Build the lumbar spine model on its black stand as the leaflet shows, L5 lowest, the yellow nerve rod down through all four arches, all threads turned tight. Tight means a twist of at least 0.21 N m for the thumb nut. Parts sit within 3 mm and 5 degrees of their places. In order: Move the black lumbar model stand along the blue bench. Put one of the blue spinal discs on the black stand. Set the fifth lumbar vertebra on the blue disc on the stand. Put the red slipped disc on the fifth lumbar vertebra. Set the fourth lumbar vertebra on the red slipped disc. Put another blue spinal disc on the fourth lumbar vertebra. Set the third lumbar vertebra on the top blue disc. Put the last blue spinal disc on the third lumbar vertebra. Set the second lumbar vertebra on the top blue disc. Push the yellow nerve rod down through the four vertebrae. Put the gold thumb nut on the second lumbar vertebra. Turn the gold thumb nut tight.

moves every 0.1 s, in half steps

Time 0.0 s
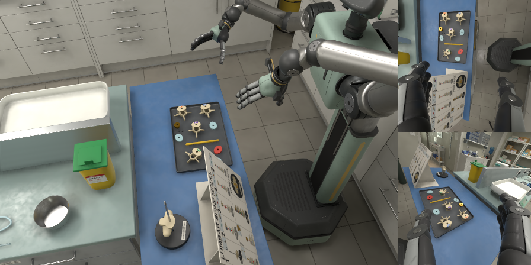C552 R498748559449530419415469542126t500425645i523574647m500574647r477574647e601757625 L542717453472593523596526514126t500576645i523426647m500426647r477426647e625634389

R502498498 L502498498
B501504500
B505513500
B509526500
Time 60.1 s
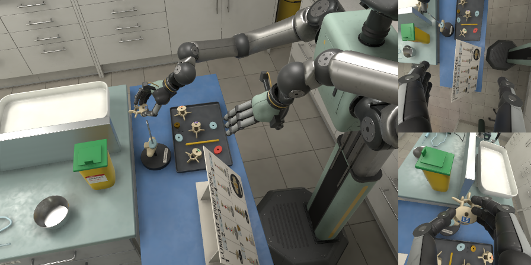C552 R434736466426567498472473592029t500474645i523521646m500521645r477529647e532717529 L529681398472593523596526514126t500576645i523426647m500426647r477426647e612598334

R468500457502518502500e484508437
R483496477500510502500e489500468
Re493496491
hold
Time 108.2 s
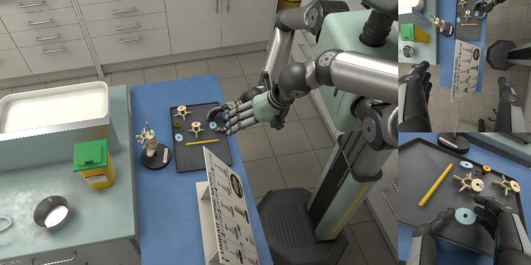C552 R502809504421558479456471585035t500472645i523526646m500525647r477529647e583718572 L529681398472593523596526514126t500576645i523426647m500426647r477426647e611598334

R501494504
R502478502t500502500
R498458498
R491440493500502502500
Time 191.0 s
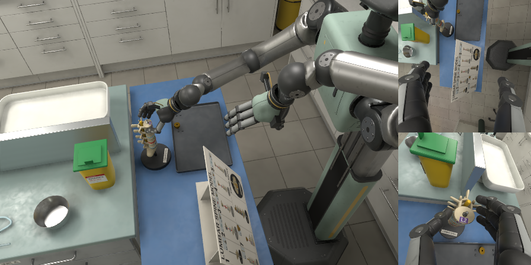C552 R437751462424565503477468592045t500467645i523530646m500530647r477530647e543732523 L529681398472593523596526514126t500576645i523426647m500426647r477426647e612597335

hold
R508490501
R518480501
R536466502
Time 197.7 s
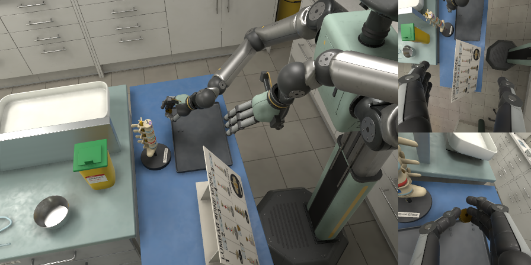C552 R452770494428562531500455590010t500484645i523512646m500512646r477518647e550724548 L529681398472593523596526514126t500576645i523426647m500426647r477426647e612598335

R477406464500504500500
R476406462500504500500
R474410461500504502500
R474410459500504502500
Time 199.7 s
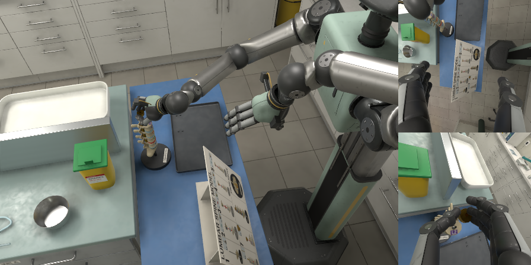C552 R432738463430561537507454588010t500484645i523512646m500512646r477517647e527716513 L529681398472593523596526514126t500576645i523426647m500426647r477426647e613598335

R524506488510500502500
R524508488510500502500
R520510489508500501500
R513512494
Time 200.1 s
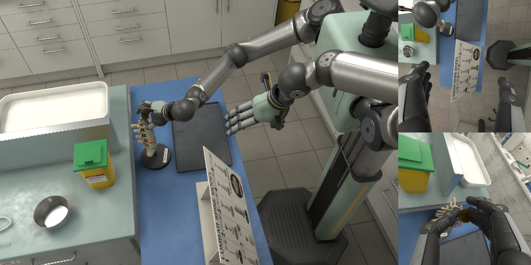C552 R436741460429557541507448585010t500484645i523512646m500512646r477517647e526715512 L529681398472593523596526514126t500576645i523426647m500426647r477426647e613598335

R506514499
R504514503
R504512503
R504510503
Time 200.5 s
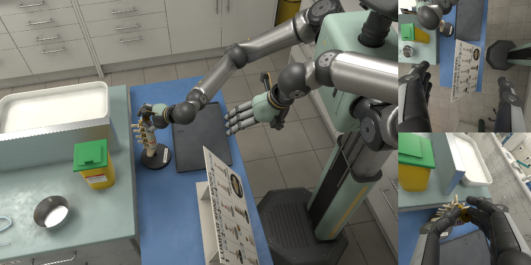C552 R436744460429557541507448585010t500484645i523512646m500512646r477517647e527715512 L529681398472593523596526514126t500576645i523426647m500426647r477426647e613598335

R502508502
R502504502
R502504502
hold
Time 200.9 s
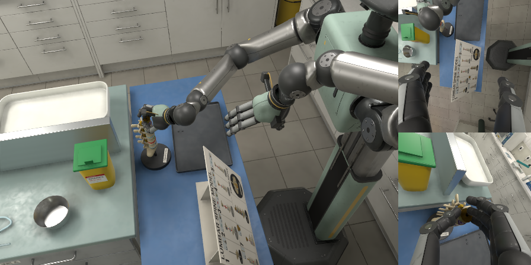C552 R436745460429557541507448585010t500484645i523512646m500512646r477518647e527716512 L529681398472593523596526514126t500576645i523426647m500426647r477426647e613598335

Rt500502499r500494498
Rt500501500r500498500
Rt500499500r500500501
Rt500499500i500501500m500501500r500501500
Rt500498500i500502500m500501500
Rm500502500r500501499
Rt500496500i500504500m500504500r500503499
Rt500493500i500508500m500510501r500506499
Rt500494500m500511501
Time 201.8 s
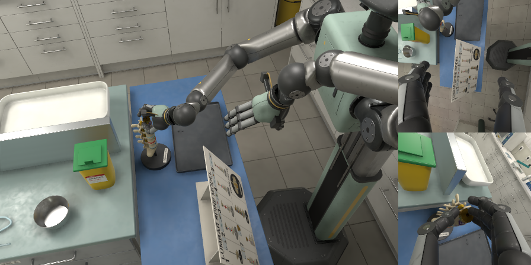C552 R436745460429557541507448585018t500480645i523516646m500516645r477522647e527716512 L529681398472593523596526514126t500576645i523426647m500426647r477426647e613598335

Ri500505501r500502500
R504498503500500502500i500503501m500503501r500499501
Rm500499500r500498500
Rr500498500
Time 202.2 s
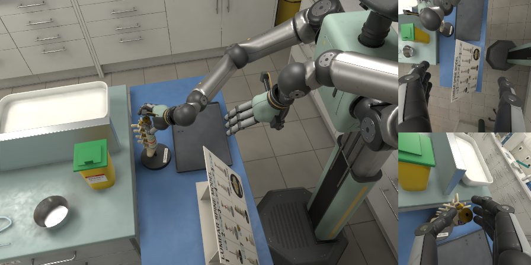C552 R436745460429557541507448585030t500476645i523522647m500523647r477524647e527716513 L529681398472593523596526514126t500576645i523426647m500426647r477426647e613598335

Rm500499500
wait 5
R504498503
hold
hold
R502498502
R502492502
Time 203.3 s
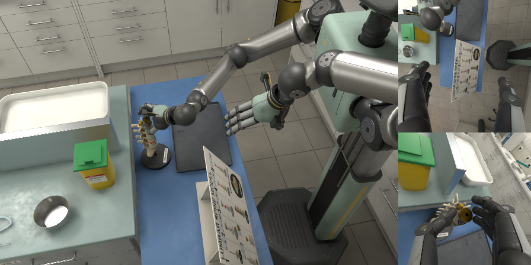C552 R436745460429557541507448585029t500476645i523522647m500522647r477523647e527716513 L529681398472593523596526514126t500576645i523426647m500426647r477426647e613598335

R504482501
R504468501
R504454501
R506452499
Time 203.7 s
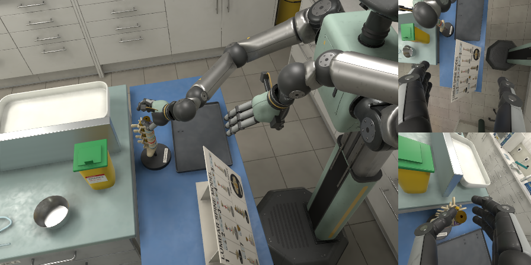C552 R437738460428557541507448585029t500476645i523522647m500522647r477523647e526714513 L529681398472593523596526514126t500576645i523426647m500426647r477426647e613598335

R506462499
R504476501
hold
hold
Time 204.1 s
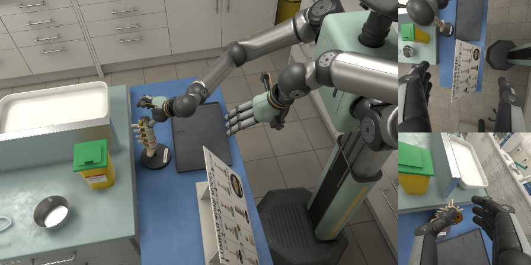C552 R437734460429557541507448585029t500476645i523522647m500522647r477523647e526714513 L529681398472593523596526514126t500576645i523426647m500426647r477426647e613598335

hold
Rt500498501i500505501m500502501r500504501
Rt500485504i500519503m500515504r500517503
Rt500470505i500545501m500533504r500545501
Rt500457500i500567487m500543499r500567487
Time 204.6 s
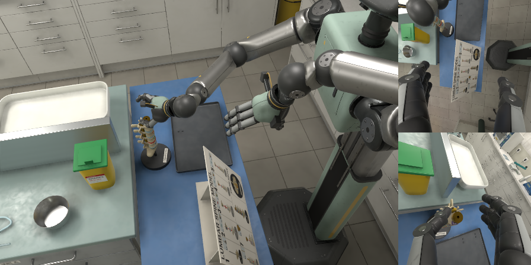C552 R437734460429557541507448585069t500458650i523553651m500545651r477552651e526713513 L529681398472593523596526514126t500576645i523426647m500426647r477426647e613598335

Rt500460496i500559480m500537496r500560480
Rt500473495
Rt500487496i500515489
Rt500494498i500507495r500506495
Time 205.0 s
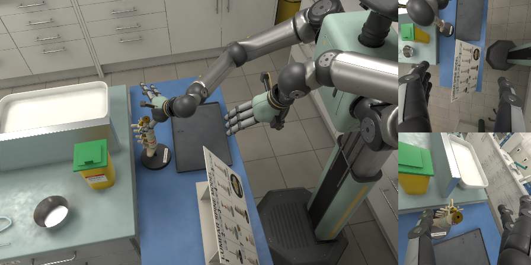C552 R437734460429557541507448585126t500427646i523600631m500574647r477600631e525713513 L529681398472593523596526514126t500576645i523426647m500426647r477426647e613598335

hold
R504498503498500498500t500502499m500497500
R504498503495498495500t500507500m500493500
R504498503487496492500t500509499m500491499
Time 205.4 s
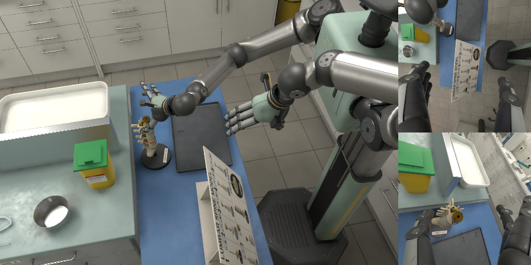C552 R437734460430560538505450587121t500430646i523603629m500568647r477603629e526715512 L529681398472593523596526514126t500576645i523426647m500426647r477426647e613598335

R503498505480494487500t500510499m500490499
R503498507477492482500t500509499m500490499
R503500507475490478500t500508500m500490500
R503500509474492476500t500507500m500489500
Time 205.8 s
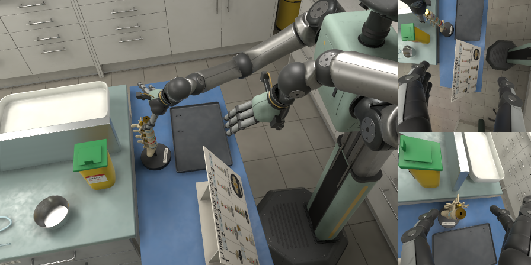C552 R437734461438575522493467594098t500440645i523603629m500556646r477603629e532724508 L529681398472593523596526514126t500576645i523426647m500426647r477426647e613598335

R501500508476494474500t500506500m500489500
R501502508480494471500t500507500m500489500
R501504506483494469500t500507500m500489500
R499504506485496469500t500508500m500488500
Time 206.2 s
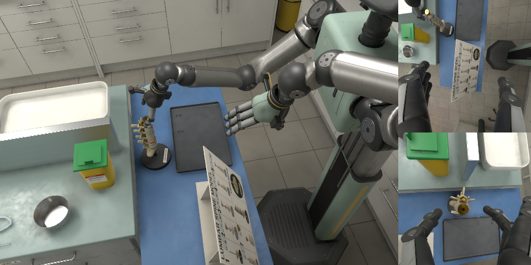C552 R437736462456590506483485597077t500447645i523603629m500542646r477603629e535728494 L529681398472593523596526514126t500576645i523426647m500426647r477426647e613598335

R499502506487496468500t500509500m500488500
R499502506489496466500t500509500m500488500
R499506504493498465500t500509500m500489500
R497508504497498465500t500509500m500495500
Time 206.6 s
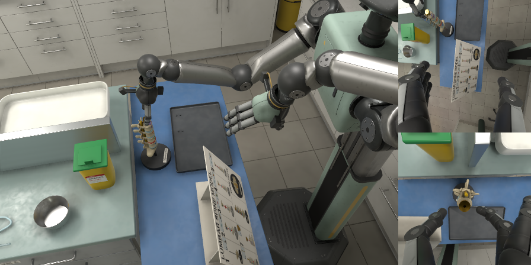C552 R437738463481598499479497598054t500457645i523603629m500529647r477603629e530719485 L529681398472593523596526514126t500576645i523426647m500426647r477426647e613598335

R497510504501498468500t500509500m500496500
R500510502502498474500t500510500
R502508502503500482500t500511500
R504506503502500490500t500502499m500496499
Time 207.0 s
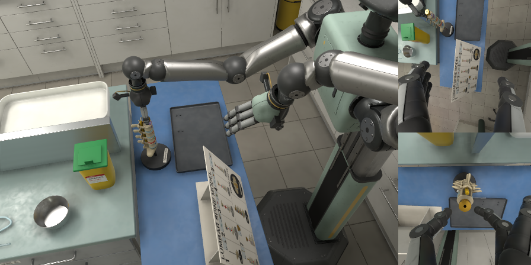C552 R437740462499600500477500597041t500467645i523603629m500526647r477603629e523707483 L529681398472593523596526514126t500576645i523426647m500426647r477426647e613598335

R504502503501500496500t500504499i500496503m500492498r500497502
Ri500499500m500501500r500500499
Rm500500501r500501499
Rt500505499i500499501m500497499r500499501
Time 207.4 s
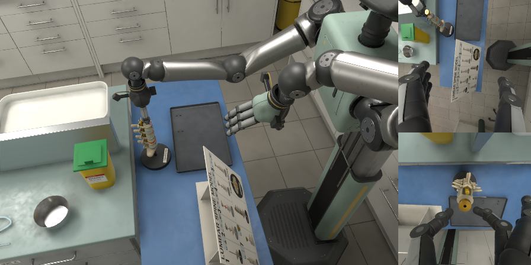C552 R437741462500600500477500597036t500469645i523601630m500524646r477602629e523705483 L529681398472593523596526514126t500576645i523426647m500426647r477426647e613598335

R502498502500476500500t500503500i500502499m500502500r500501499
R502498502500434500500
R502498502498404500500m500504501
R504498503498394500500e491480503
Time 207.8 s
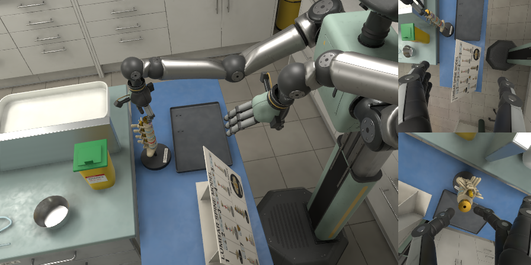C552 R437741462500600500431500572035t500472644i523603629m500525646r477602629e522704483 L529681398472593523596526514126t500576645i523426647m500426647r477426647e613598335

R504498503498396500500
R504498501498394500500
R504498501498394498500
R504498503500394498500
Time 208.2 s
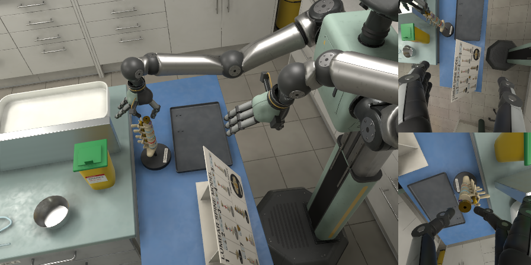C552 R437741462500600500400500501036t500472645i523603629m500525646r477603629e520700483 L529681398472593523596526514126t500576645i523426647m500426647r477426647e613598335

R504498503500394500500e481456515
R504498503498396500500
R504496503498396498500
R505498505498396498500
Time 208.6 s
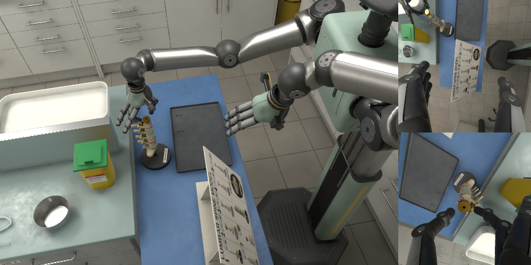C552 R436741462500600500430500429036t500472645i523603629m500525646r477603629e517691486 L529681398472593523596526514126t500576645i523426647m500426647r477426647e613598335

R506496503498396498500
R506496503498394500500
R506496503498394500500
R508498503500396498500
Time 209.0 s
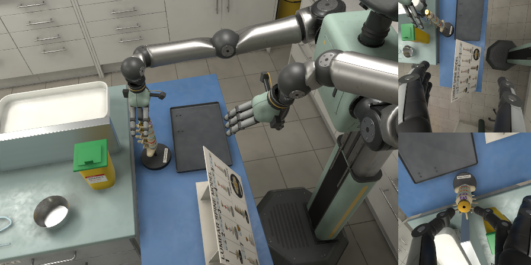C552 R437741462500600500502500400036t500472645i523603629m500525646r477603629e515682489 L529681398472593523596526514126t500576645i523426647m500426647r477426647e613598335

R508498503500394498500
R506498503498396500500
R506498503498396500500e500498502
R506498503500396500500e502510500
